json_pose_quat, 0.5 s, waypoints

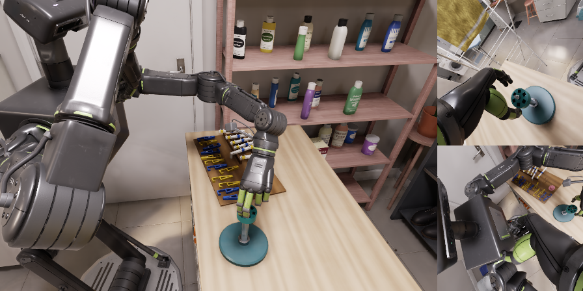R 172 -92 528, -82 1 -57, 42 68 -60, 49, tips 15 15 124, 21 79 125, 4 79 125, -12 80 122, -27 82 110. L 510 -71 196, 1 0 -100, 23 97 0, 65, tips 15 -7 124, 24 -87 125, 6 -87 125, -10 -40 66, -21 -39 60. Base. Camera 488 -596 759, -9 80 -59, 99 13 2
{"right": {"position": [0.172, -0.092, 0.528], "rotation": [0.429, -0.357, -0.809, 0.183], "gripper": 0.049, "thumb": [0.015, 0.015, 0.124], "index": [0.021, 0.079, 0.125], "middle": [0.004, 0.079, 0.125], "ring": [-0.012, 0.080, 0.122], "little": [-0.027, 0.082, 0.110]}, "left": {"position": [0.510, -0.071, 0.196], "rotation": [0.005, 0.116, 0.993, 0.000], "gripper": 0.065, "thumb": [0.015, -0.007, 0.124], "index": [0.024, -0.087, 0.125], "middle": [0.006, -0.087, 0.125], "ring": [-0.010, -0.040, 0.066], "little": [-0.021, -0.039, 0.060]}, "base": [0.000, 0.000, 0.000]}

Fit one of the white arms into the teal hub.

{"right": {"gripper": 0.050, "index": [0.021, 0.080, 0.125], "ring": [-0.012, 0.079, 0.122]}, "left": {"position": [0.517, -0.021, 0.206], "rotation": [0.002, 0.116, 0.993, -0.002], "gripper": 0.035, "thumb": [0.015, -0.023, 0.124], "index": [0.024, -0.069, 0.126], "middle": [0.006, -0.070, 0.126]}}
